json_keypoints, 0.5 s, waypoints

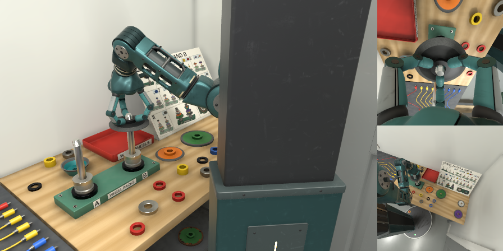R 222 309 175, 0 0 -100, -92 -38 0, 34, tips 0 -24 135, 22 13 136, -23 13 136. Base. Camera -628 198 541, 91 -6 -41, -7 -100 -1
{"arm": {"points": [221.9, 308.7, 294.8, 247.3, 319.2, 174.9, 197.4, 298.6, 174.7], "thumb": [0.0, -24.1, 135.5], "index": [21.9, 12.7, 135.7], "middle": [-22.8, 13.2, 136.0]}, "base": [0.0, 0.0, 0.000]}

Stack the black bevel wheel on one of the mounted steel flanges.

{"arm": {"points": [222.0, 308.2, 233.3, 240.5, 315.9, 113.4, 204.3, 300.9, 113.3], "thumb": [0.0, -15.1, 130.4], "index": [3.9, 4.7, 124.5], "middle": [-3.8, 6.2, 124.0]}, "base": [0.2, 0.0, 0.000]}
